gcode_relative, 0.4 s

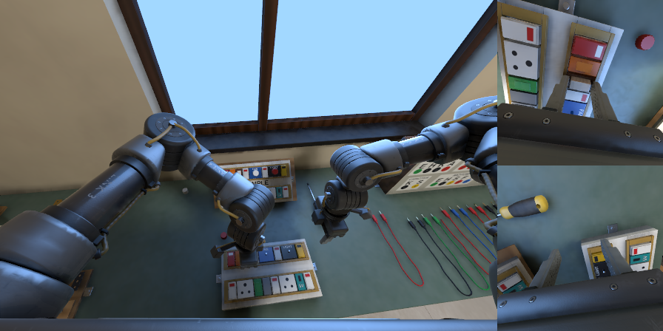R 371 -232 122, 0 0 -100, -99 -11 0, 64. L 308 5 68, 0 0 -100, 99 11 0, 36. Base. Head 0 48. Camera 129 0 704, 67 0 -74, 0 -100 0

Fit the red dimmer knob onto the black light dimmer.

T2 G91 G1 X0.9 Y0.5 Z19.7
